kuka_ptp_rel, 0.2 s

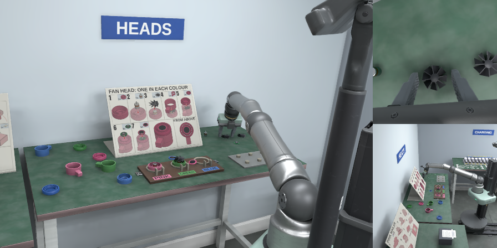R joints 43 70 -9 26 9 60 -2, 624 -576 18, 29 -28 -92, -70 -71 0, 53. Torso joints 381. Base. Camera -229 933 644, 56 -76 -32, -79 -61 6

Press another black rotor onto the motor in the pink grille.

PTP_REL {A1 0.03, A2 0.15, A3 0.01, A4 -0.16, A5 0.00, A6 0.01, A7 -0.01}
